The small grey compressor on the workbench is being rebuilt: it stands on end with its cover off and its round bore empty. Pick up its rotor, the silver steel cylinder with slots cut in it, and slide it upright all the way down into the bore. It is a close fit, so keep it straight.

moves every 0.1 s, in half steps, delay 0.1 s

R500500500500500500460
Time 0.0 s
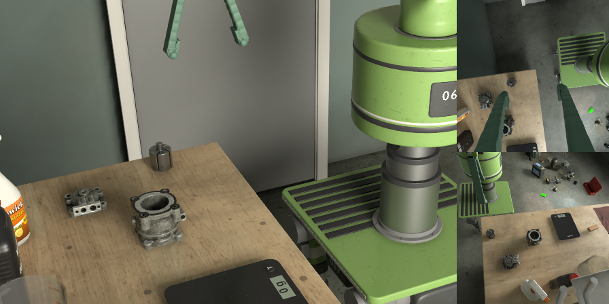C529 R480641623500600500593500536140e563520653

R496502499500504500460
R491508496498512500460
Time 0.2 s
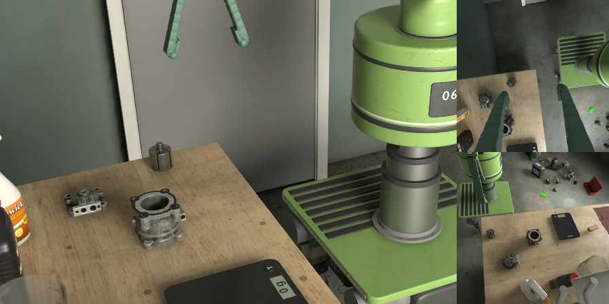C529 R480641623500600500594500535140e563520653

R482514494496520501500
R475518491495528503500
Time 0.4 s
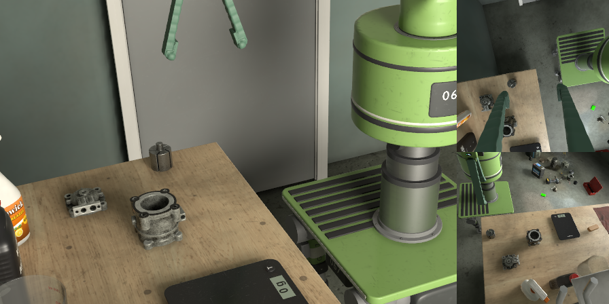C529 R479642622500600499596500529137e562520653

R473522490493532504460
R471526490493536504460
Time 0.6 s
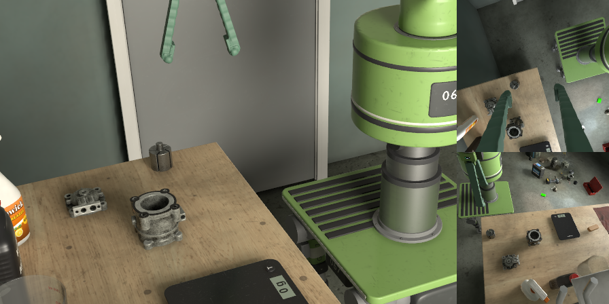C529 R476645621499600497598502518121e560521653

R469528489493538504460
R469530489493536504460
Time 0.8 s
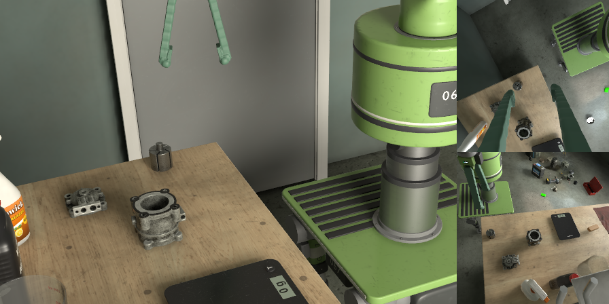C529 R472648620497600495600503504103e558523653

R469530489493536506460
R471530488493536506500
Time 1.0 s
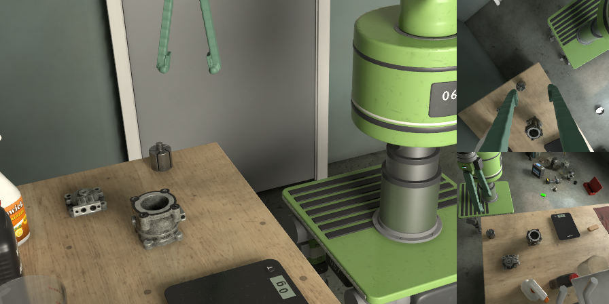C529 R469651619495600493599504489085e555525652

R471530488493536504500
R471532490493536504500
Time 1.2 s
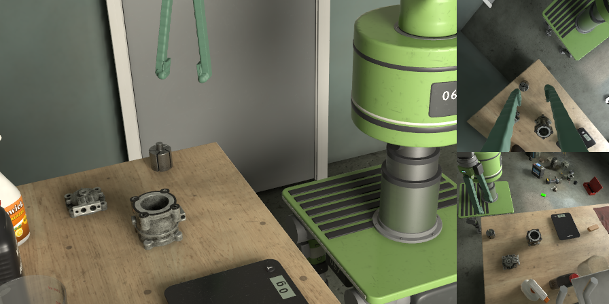C529 R466654618493599492598505479071e553526652

R471532490495538503500
R473532490493538504500
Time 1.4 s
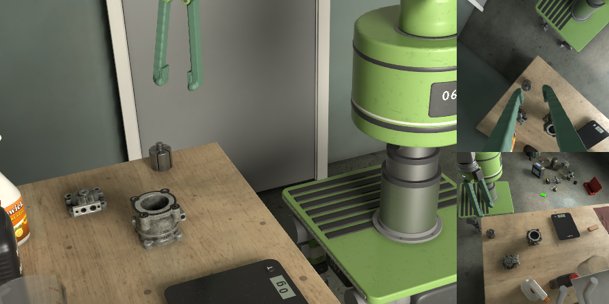C529 R462658617490599490592505462058e551528651

R473532490493536506500
R473532492493536506500
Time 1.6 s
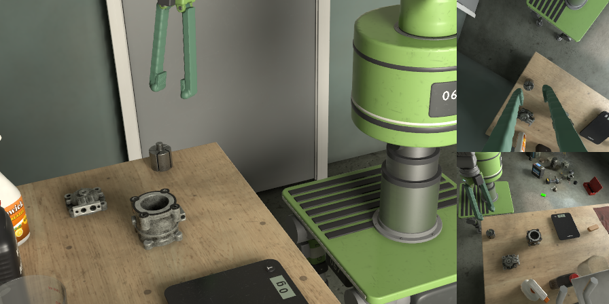C529 R459662615487599489585505448058e549531650

R475534491493536504500
R475534491493536504500
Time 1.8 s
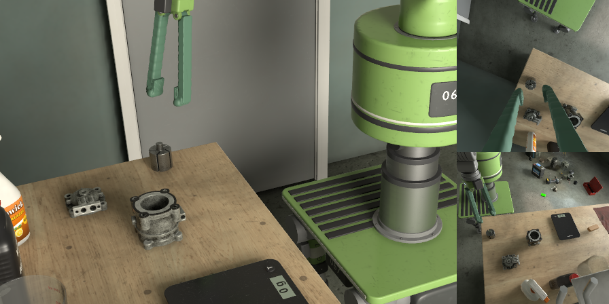C529 R456665614485598489577505437058e547532650

R475536491493536504500
R477536491493538506500
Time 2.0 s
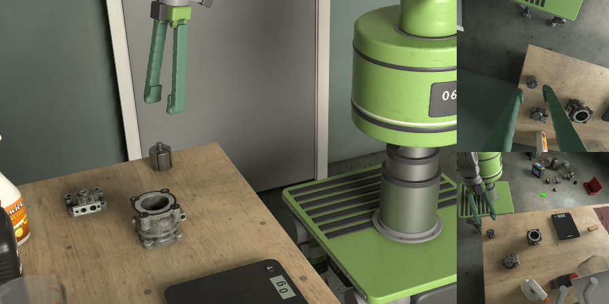C529 R454669613482598488567504426058e545534649

R480534492495536505500
R482530494495532503500
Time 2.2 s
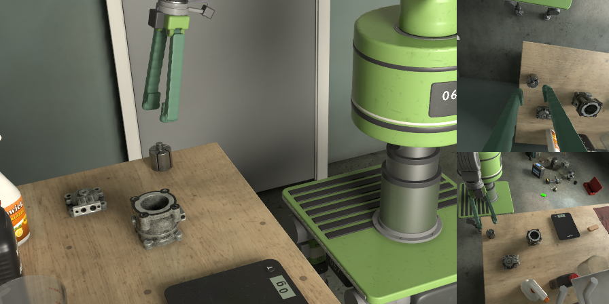C529 R451674612479597489556503417058e543537648

R485526495495528503500
R487522499495524503500
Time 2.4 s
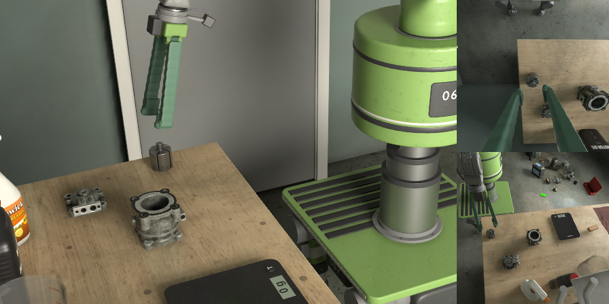C529 R449677612477597490545502411058e542539646

R491516498497518503500
R496512499498510502500
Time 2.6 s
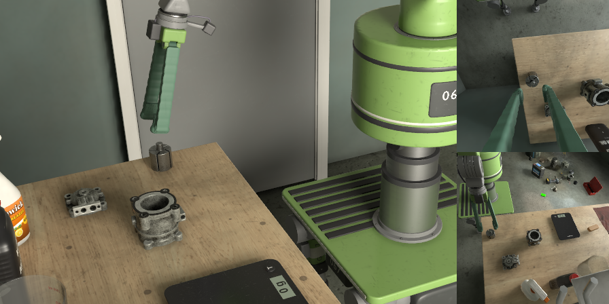C529 R448679612475596490538500407058e541540646

R498506498500506500500
R500502500
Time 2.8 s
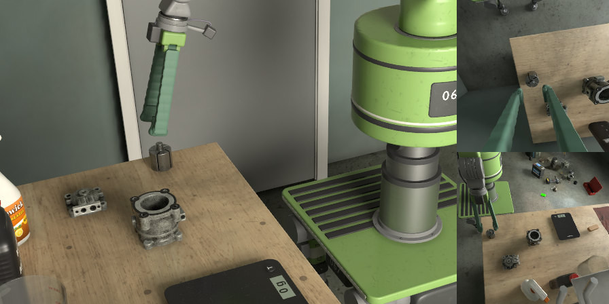C529 R448680611474596491535500406058e540541645

hold
hold
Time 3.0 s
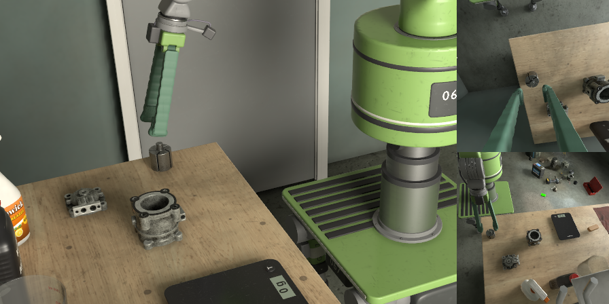C529 R447680611474596491534500406058e540541645

R500502500498500500473
R500514500
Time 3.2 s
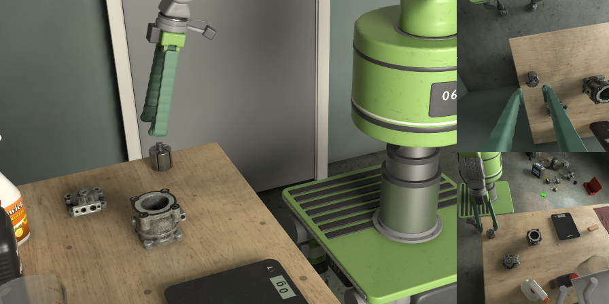C529 R447680611474596491534500406058e540541645

R500528500
R498538500
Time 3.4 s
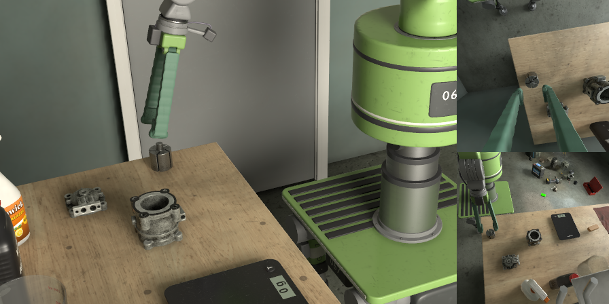C529 R448682611474596490534499406058e540541645

R500540500
R500534500
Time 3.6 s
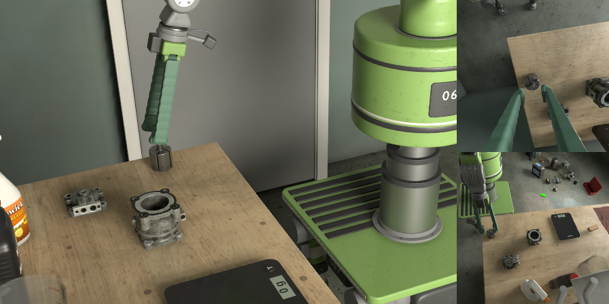C529 R447687611475596490534499406047e538544644

R500526500
R500518500
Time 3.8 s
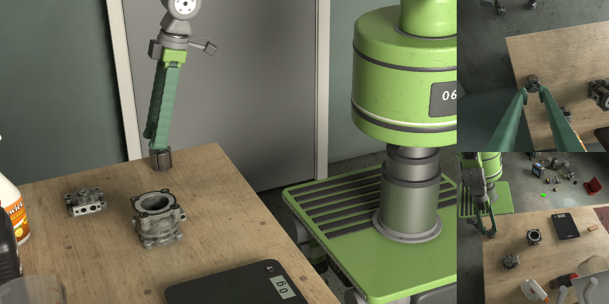C529 R447690611474596490534499406031e536546644

R500512500
hold
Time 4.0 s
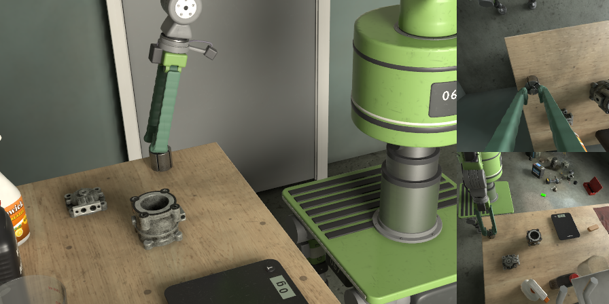C529 R447692611474596490534499406031e536547643

hold
hold
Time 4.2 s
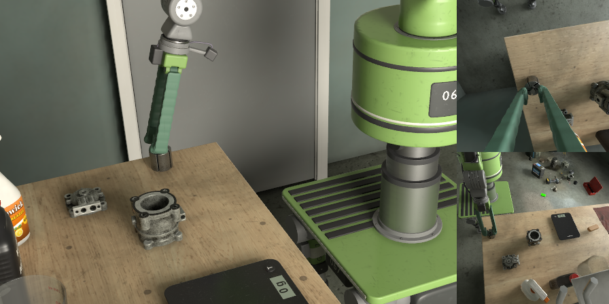C529 R447693611474596490534499406031e535547643

R500500500502500500469
hold
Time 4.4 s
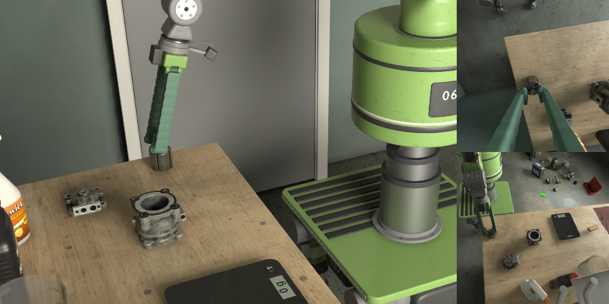C529 R447693611474596490534500406031e535547643

hold
hold
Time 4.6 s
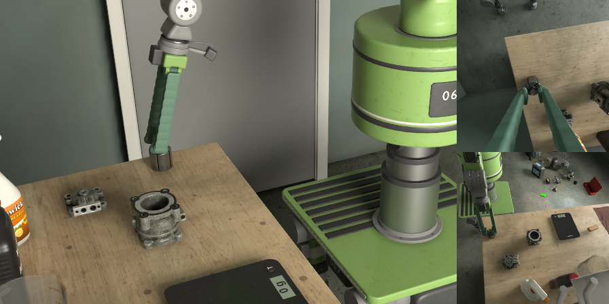C529 R447693611474596491534500406028e535547643

hold
hold
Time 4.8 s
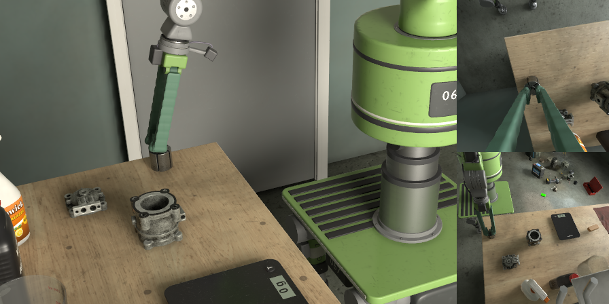C529 R447693611474596491534500406016e535547643

hold
hold
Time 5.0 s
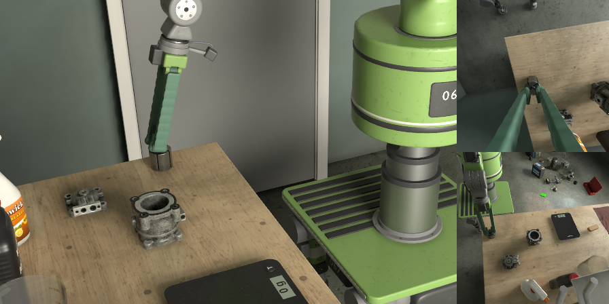C529 R447693611474596491534500406015e535547643

hold
hold
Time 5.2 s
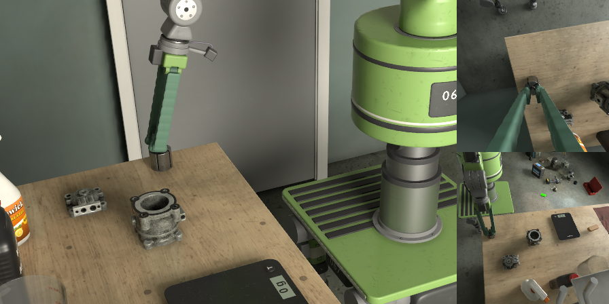C529 R447693611474596491534500406015e535547643

R500486500500498500500
R500468500500496500500
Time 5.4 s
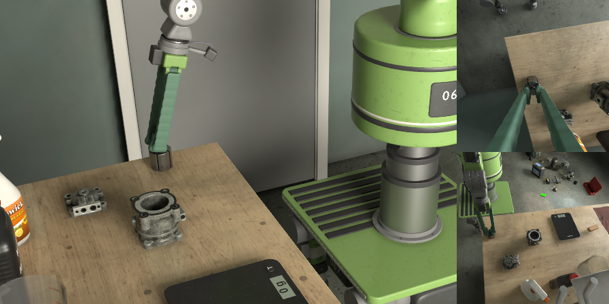C529 R448693611475596491534500406015e535547643

R499446494498494502500
R501428485498492500500
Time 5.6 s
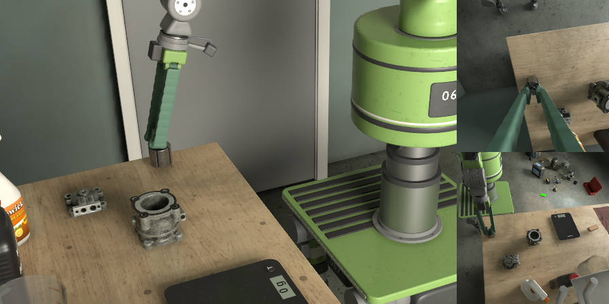C529 R447689611475596490536500407015e536546644

R504422464500492500500
R505424439502490500500
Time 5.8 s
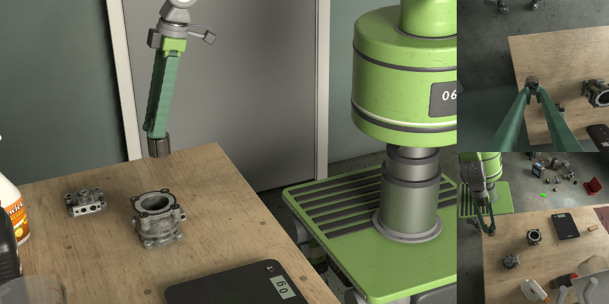C529 R448681609475596489539500408015e539542644

R506440419500488500500
R508458408498488500500
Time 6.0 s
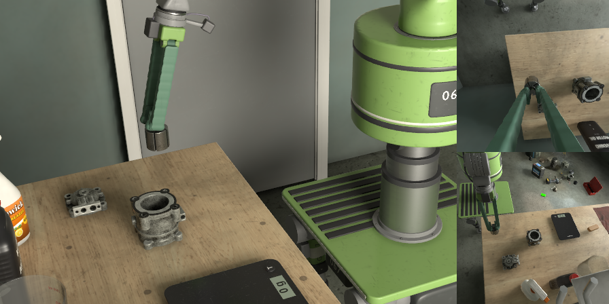C529 R448673601475596489543500409015e542540642

R506478402498488500500
R507490398500488500500
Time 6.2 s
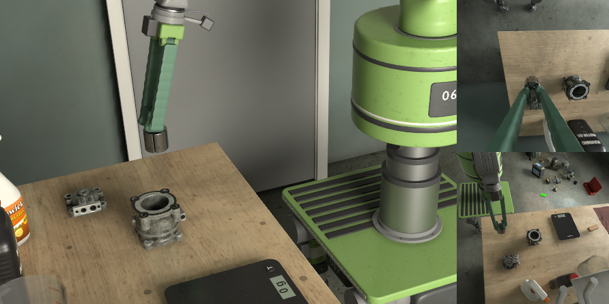C529 R449670590476596487547500412015e543540638

R507496398498488502500
R507496398498488502500
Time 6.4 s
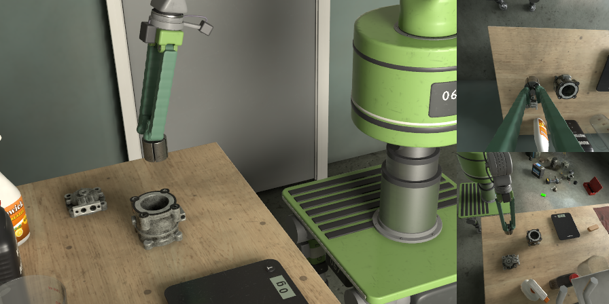C529 R450670579477596487551501414015e543544633

R510496399498488500500
R508498400498488500500
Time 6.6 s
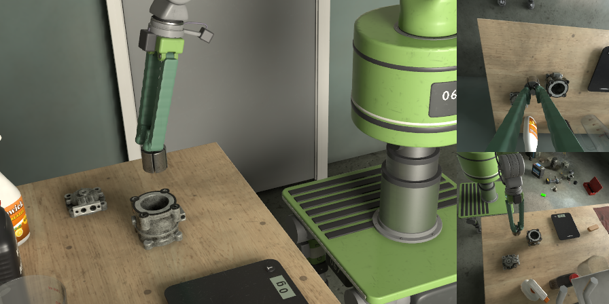C529 R451670568477596486554501416015e543547627

R506498410496490501500
R505496425497492503500
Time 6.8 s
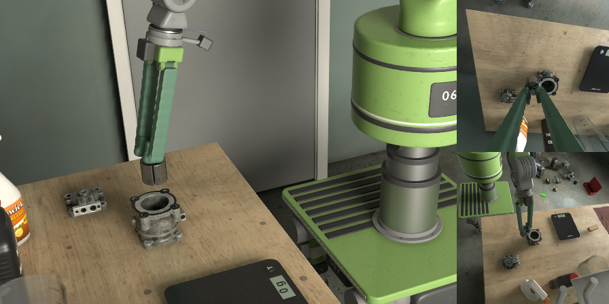C529 R451670557478596485558500419015e543552622

R505498439498494502500
R503498452498494500500
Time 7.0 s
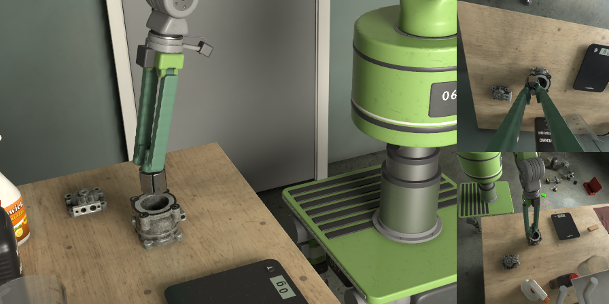C529 R452670549478596484560500420015e543556618

R503498469
R502496483498498500500
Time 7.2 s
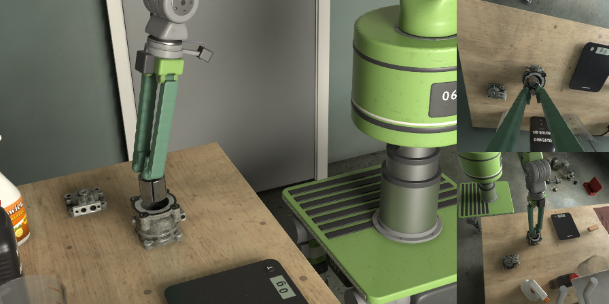C529 R452671544479596483562500421015e542560615

hold
hold
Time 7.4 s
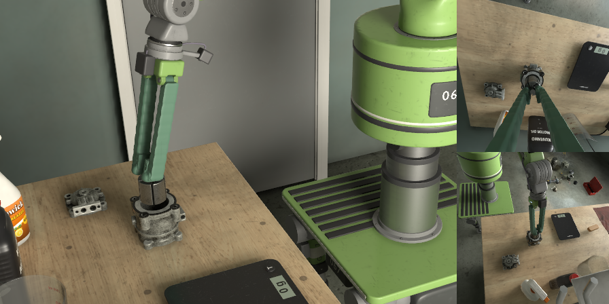C529 R452671542478596483562500422015e542561614

hold
hold
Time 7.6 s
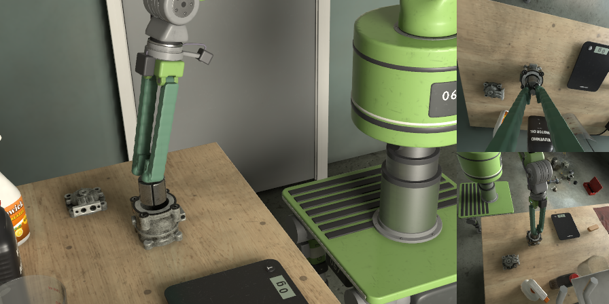C529 R452671542478596483562500422015e542561614

R502494500
hold
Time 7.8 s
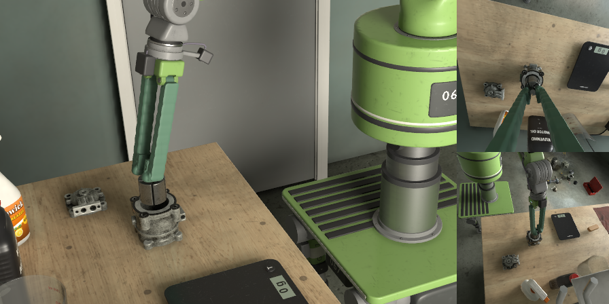C529 R452671542478596483562500422015e542561614

R502494500
hold
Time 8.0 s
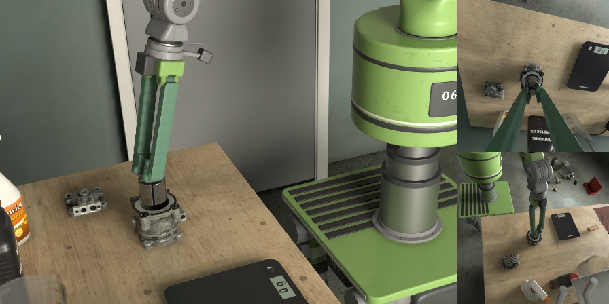C529 R452671542478596483562500422015e542561614

hold
hold
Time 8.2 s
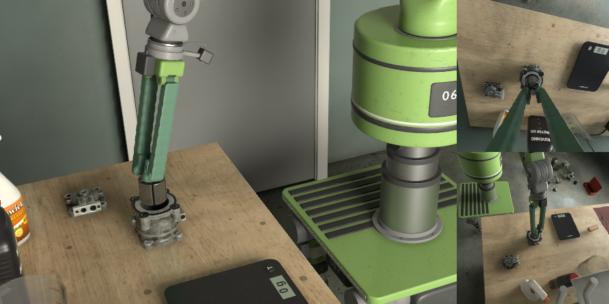C529 R453671542478596483562500422015e542561614

R500498502
R502500502
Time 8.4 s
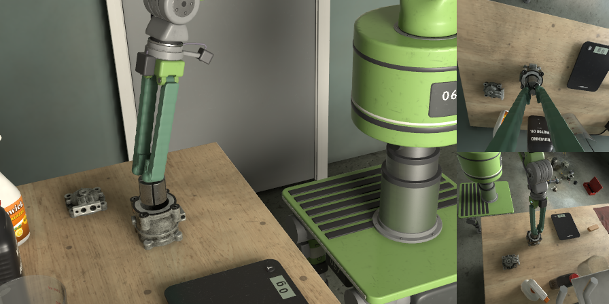C529 R453671542478596483562500422015e542561614

R502506502
R500508500
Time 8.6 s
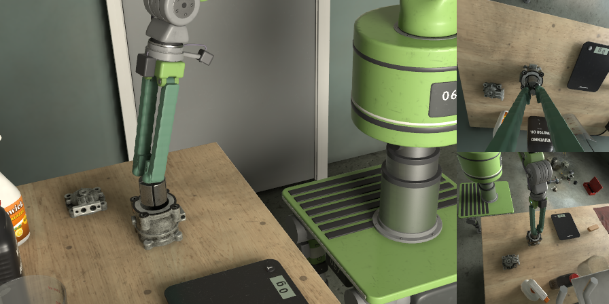C529 R453671542478596483562500422015e542561614

R500512500
R500514500
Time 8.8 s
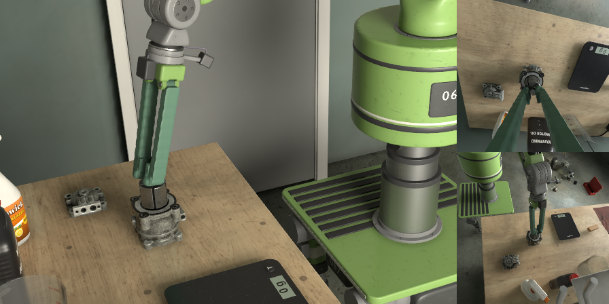C529 R453673542478596483562500422015e542562614

R502522502
R502526502
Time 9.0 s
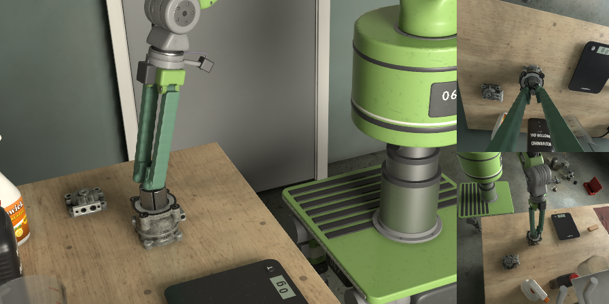C529 R453675542478596483562500422015e542563613

R500528500
R500526500
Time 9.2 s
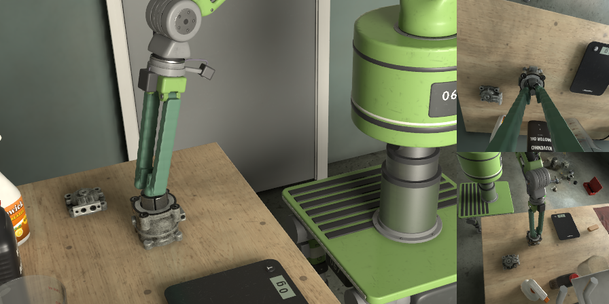C529 R453679542478596482562500422015e541564613

R502524502
R500518502
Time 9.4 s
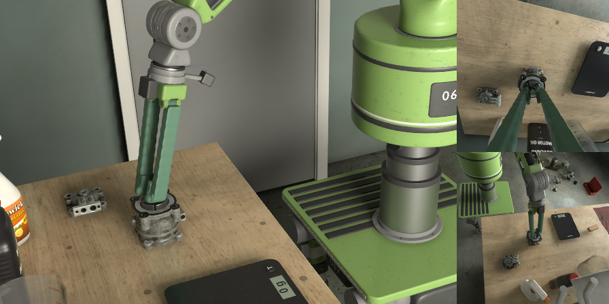C529 R453683542478596483562500422015e540566612

R500510500
R500506502
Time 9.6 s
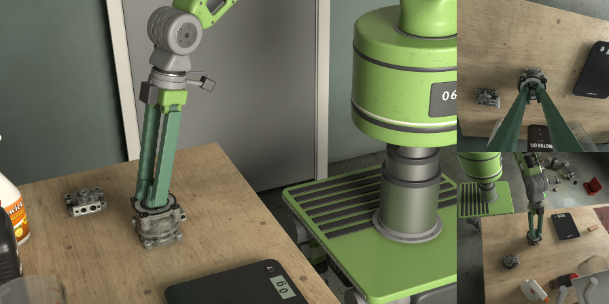C529 R453685542478596483562500422015e540567612

R502502502
hold
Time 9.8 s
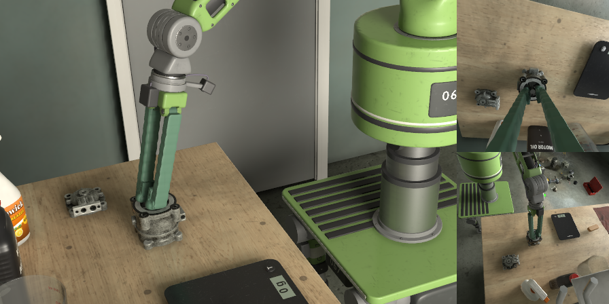C529 R452686542478596483562500422015e540568612

hold
R500494500
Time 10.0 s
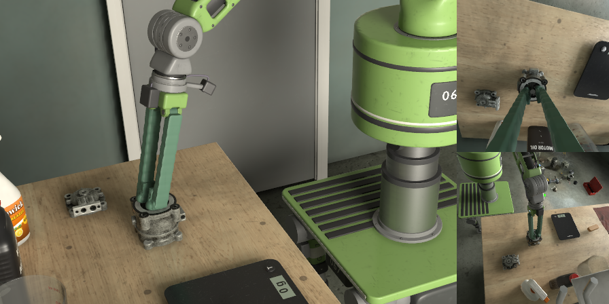C529 R453686542478596483562500422015e540568612

hold
R500498500500500500510
